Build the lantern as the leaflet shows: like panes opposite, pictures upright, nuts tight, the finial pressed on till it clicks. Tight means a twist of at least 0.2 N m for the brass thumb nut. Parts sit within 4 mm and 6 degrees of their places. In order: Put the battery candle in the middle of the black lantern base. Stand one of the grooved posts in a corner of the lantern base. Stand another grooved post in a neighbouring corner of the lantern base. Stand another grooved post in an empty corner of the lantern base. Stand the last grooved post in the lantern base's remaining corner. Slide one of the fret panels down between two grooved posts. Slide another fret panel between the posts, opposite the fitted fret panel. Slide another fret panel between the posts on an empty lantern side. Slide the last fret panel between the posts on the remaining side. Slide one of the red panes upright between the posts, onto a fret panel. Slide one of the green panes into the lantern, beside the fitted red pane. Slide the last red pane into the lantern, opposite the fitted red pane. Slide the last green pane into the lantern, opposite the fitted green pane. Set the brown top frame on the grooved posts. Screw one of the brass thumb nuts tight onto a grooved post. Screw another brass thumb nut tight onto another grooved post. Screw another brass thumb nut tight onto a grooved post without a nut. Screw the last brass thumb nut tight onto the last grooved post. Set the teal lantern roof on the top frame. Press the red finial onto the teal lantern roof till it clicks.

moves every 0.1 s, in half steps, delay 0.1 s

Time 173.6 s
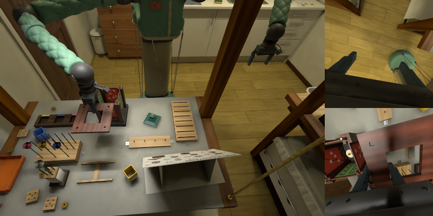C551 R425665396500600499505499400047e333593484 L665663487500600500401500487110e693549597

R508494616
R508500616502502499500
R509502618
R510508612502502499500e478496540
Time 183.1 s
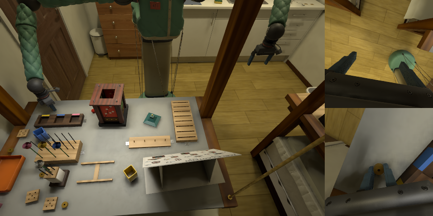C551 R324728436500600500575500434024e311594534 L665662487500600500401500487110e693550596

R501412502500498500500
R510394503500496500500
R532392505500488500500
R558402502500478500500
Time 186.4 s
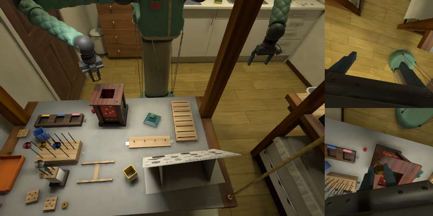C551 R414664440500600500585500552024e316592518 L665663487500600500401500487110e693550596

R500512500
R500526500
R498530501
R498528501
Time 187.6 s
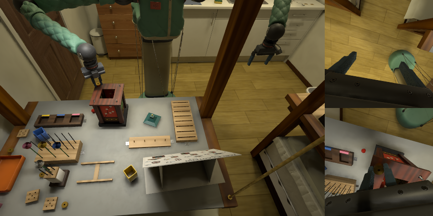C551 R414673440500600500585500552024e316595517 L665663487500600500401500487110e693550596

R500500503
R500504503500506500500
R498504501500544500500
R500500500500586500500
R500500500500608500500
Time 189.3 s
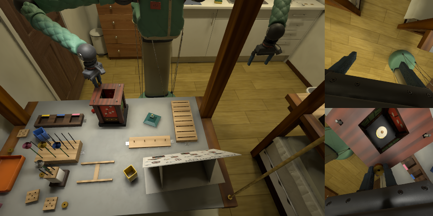C551 R414674440500600500444500417024e316596517 L665663487500600500401500487110e693551596

R500500500500612500500
R500500500500614500500e503498490
R500500500500612500500
R500500500500612500500
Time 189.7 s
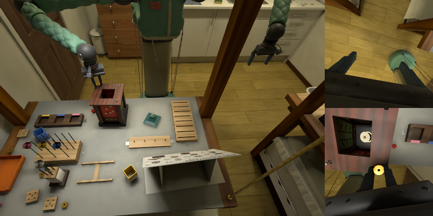C551 R414674440500600500401500483024e316596516 L665663487500600500401500487110e693551596

R500500500500614500500
R500500500500612500500
R500500500500610500500
R500500500500610500500
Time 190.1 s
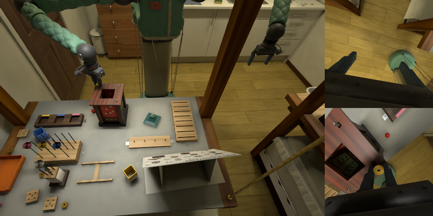C551 R414674440500600500420500560024e316596517 L665663487500600500401500487110e693551596

R500500500500612500500
R500500500500612500500e503498490
R500500500500610500500
R500500500500612500500
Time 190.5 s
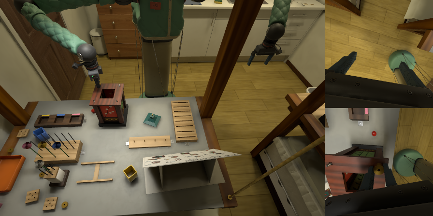C551 R414674440500600500487500599024e316596517 L665663487500600500401500487110e693551596

R500500500500606500500
R500500500500568500500
R500500500500526500500
hold
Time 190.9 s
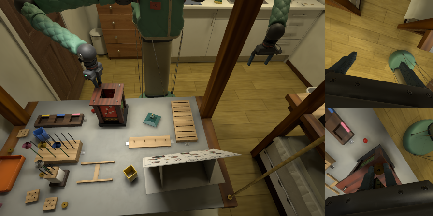C551 R414674440500600500536500593024e316597517 L665663487500600500401500487110e693551596

hold
R500500500500500500512
hold
hold
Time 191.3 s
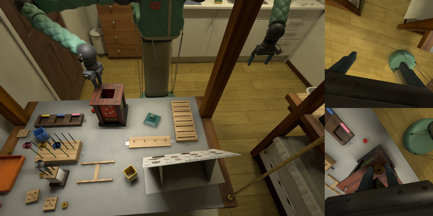C551 R414674440500600500536500593036e316597516 L665663487500600500401500487110e693551596

hold
hold
hold
hold
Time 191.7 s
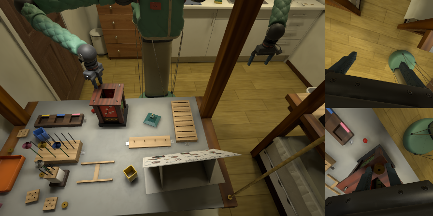C551 R414674440500600500536500593036e316597517 L665663487500600500401500487110e693550596

R497498502500458500500
R498498501500414500500
R500498503500394500500
R500498503500390500500
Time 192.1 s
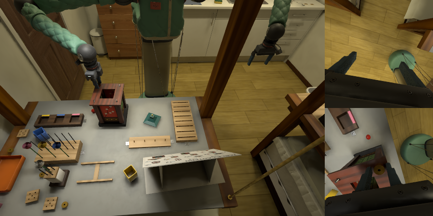C551 R414674440500600500487500599036e316597517 L665663487500600500401500487110e693550596

R497500502500392500500e501498494
R498498501500392500500
R498498501500392500500
R500498503500390500500
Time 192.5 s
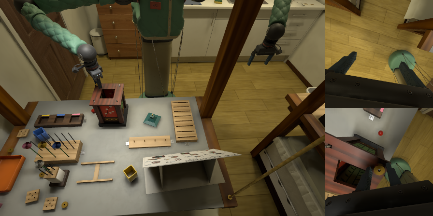C551 R414674440500600500421500561036e316597516 L665663487500600500401500487110e693550596

R498498501499392498500
R498498501499394498500e502496493
R498498504500392500500
R500496503500392500500
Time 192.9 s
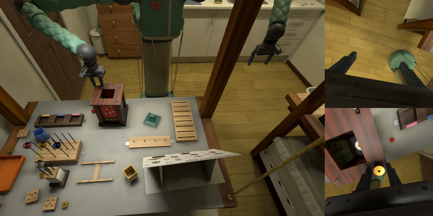C551 R414674440500600500401500488036e316596517 L665663487500600500401500487110e693550596

R500498503500392500500
R498498501500394500500
R498500501500394500500
R498498501500394500500
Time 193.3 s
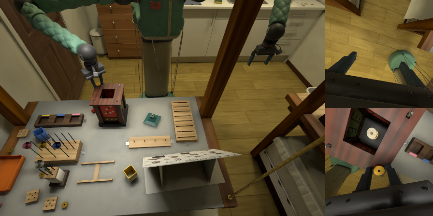C551 R414674440500600500439500421036e316596516 L665663487500600500401500487110e693550596

R498498501499394498500e502496493
R497498502499390498500
R497498502500392500500
R500498503500392500500
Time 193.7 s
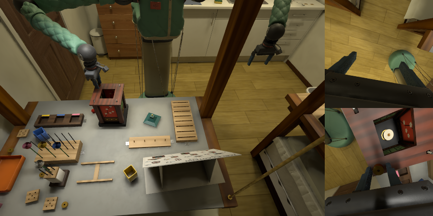C551 R414674440500600500513500401036e316595517 L665663487500600500401500487110e693550596

R501498502500392500500
R498498501500390500500
R498498501500392500500e503496490
R498498501500394500500
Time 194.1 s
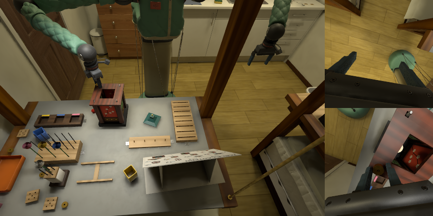C551 R414674440500600500579500438036e316595516 L665663487500600500401500487110e693550596

R500496503500390500500
R498498504500392500500
R498498501500394500500
R498498501500400500500
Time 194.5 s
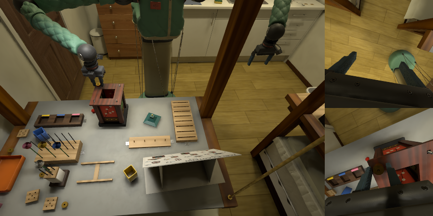C551 R414674440500600500599500512036e316595516 L665663487500600500401500487110e693550596

R498498501500436500500
R498498501500476500500
hold
R500498503
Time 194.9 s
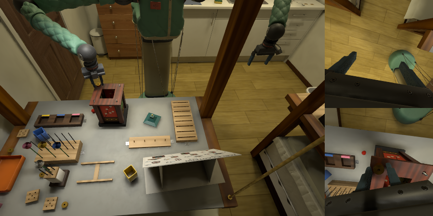C551 R414674440500600500591500541036e316595516 L665663487500600500401500487110e693550596

hold
hold
R497498502500500500474
hold
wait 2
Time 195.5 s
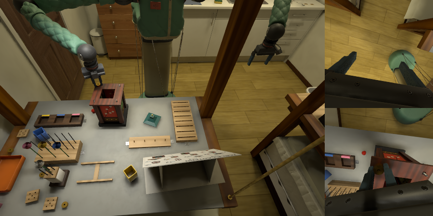C551 R414674440500600500591500541024e316595516 L665663487500600500401500487110e693550596

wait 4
R500498503499544498500
R500498503499588498500e504498492
R500498503500606500500
R500498503500606500500
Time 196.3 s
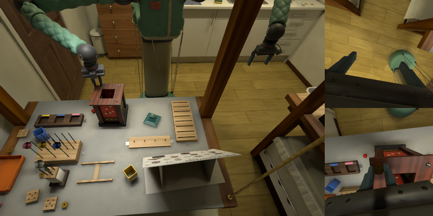C551 R414674440500600500600500501024e316595516 L665663487500600500401500487110e693550596

R500498503500606500500
R500498503500608500500
R501498502500610500500
R501498502500606500500
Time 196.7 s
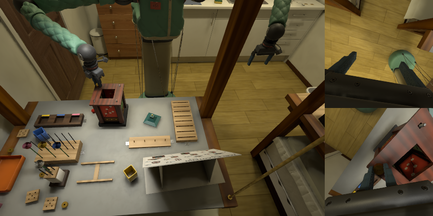C551 R414674440500600500572500430024e316596517 L665663487500600500401500487110e693550596

R501498502500608500500e504502489
R501498502500610500500
R501498502500606500500
R501498502500610500500
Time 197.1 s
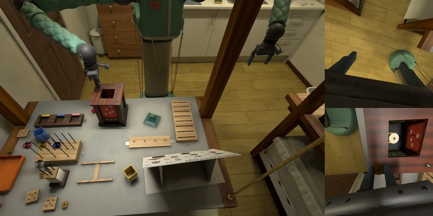C551 R414674440500600500501500400024e316596517 L665663487500600500401500487110e693550596

R501498502500608500500
R500498500500610500500e504500489
R500498500500606500500
R500498500500606500500
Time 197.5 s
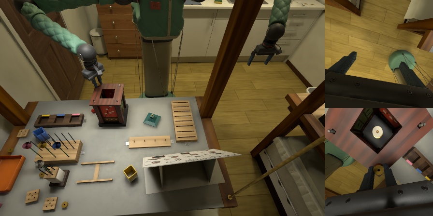C551 R414674440500600500430500429024e316596517 L665662487500600500401500487110e693550596

R500498500500608500500
R500498500500608500500
R500498500500608500500
R500498500500608500500
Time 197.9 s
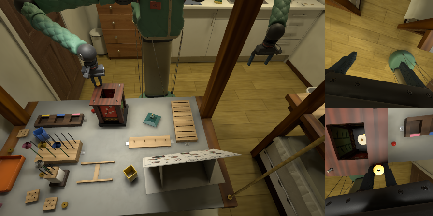C551 R414674440500600500400500499024e316596517 L665663487500600500401500487110e693550596

R500498500500608500500e503500490
R500498500500608500500
R500498500500608500500
R500500500500610500500
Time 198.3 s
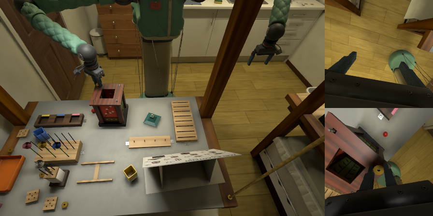C551 R414674440500600500429500570024e316596517 L665663487500600500401500487110e693551596

R500498500500606500500
R498498501500608500500
R498498501500608500500e502502493
R498498501500602500500
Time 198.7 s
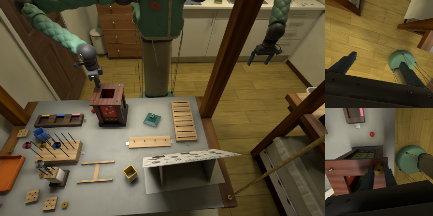C551 R414674440500600500499500600024e316597517 L665663487500600500401500487110e693550596

R498498501500566500500
R498498501500524500500
hold
hold
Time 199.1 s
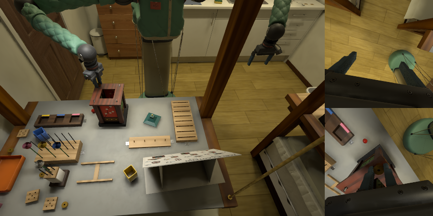C551 R414674440500600500537500593024e316597517 L665663487500600500401500487110e693550596

R498498501500500500512
hold
hold
hold
hold
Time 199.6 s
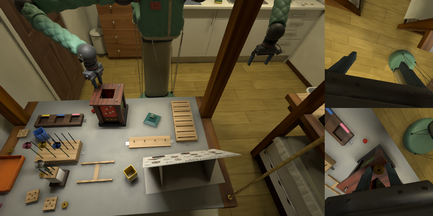C551 R414674440500600500537500593036e316597517 L665663487500600500401500487110e693550596

hold
R500498503500458500500
R498498501500414500500
R498498501500392500500
R498498501500390500500e501494492
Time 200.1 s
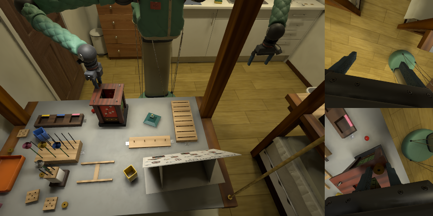C551 R414674440500600500499500600036e316597517 L665663487500600500401500487110e693550596

R500498503499390498500
R498498501499392498500
R498500504500394500500
R498498501500394500500
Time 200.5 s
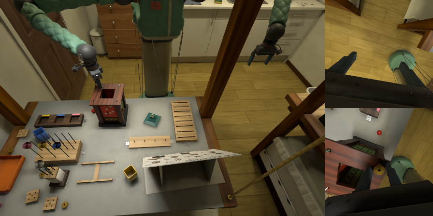C551 R414675440500600500428500569036e316596517 L665663487500600500401500487110e693550596

R498498501500392500500
R498498501498394501500
R500498503498394501500
R500498503500392500500e503496490
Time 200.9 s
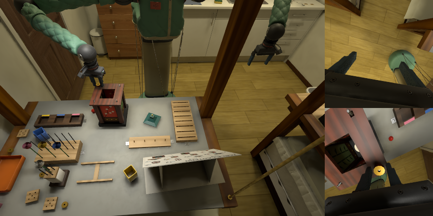C551 R414675440500600500400500498036e316597517 L665663487500600500401500487110e693550596

R498498501500392500500
R498496501500394500500
R498498504500392500500
R498498504500392500500
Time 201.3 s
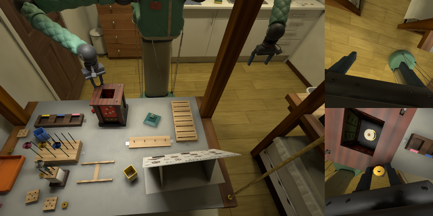C551 R414674440500600500430500428036e316596516 L665663487500600500401500487110e693550596

R498498501500390500500
R498498501500390500500
R498498501500392500500e503494490
R498498501500394500500
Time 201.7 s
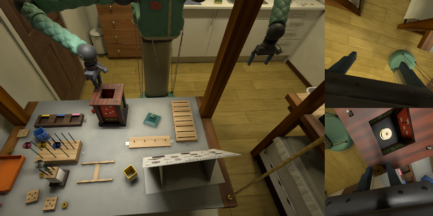C551 R414675440500600500503500400036e316595516 L665663487500600500401500487110e693550596

R498498501500394500500
R500500503500392500500
R500498503500394500500
R498496501500394500500
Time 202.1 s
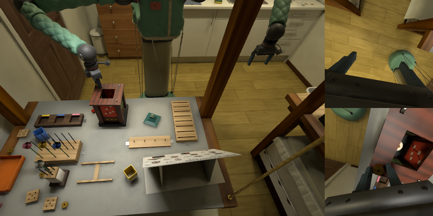C551 R414675440500600499573500432036e316595516 L665663487500600500401500487110e693550596

R498498501500394500500
R498498501500390500500
R500498503500392500500
R498498504500400500500e506494488
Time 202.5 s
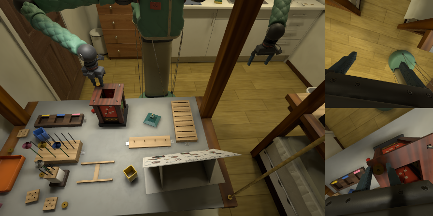C551 R414674440500600500600500503036e316595517 L665663487500600500401500487110e693550596

R497498502500436500500
hold
hold
R500498503
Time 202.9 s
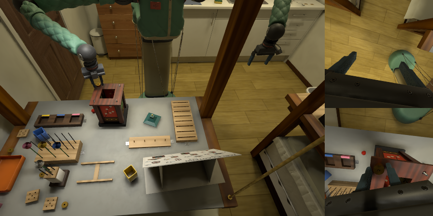C551 R414674440500600500592500540036e316594516 L665663487500600500401500487110e693550596

hold
hold
R498498501500500500474
hold
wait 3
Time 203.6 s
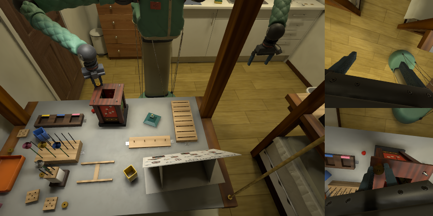C551 R414675440500600500592500539025e316594516 L665663487500600500401500487110e693550596

hold
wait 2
R500498503500544500500
R500498503500586500500
R500498503500606500500
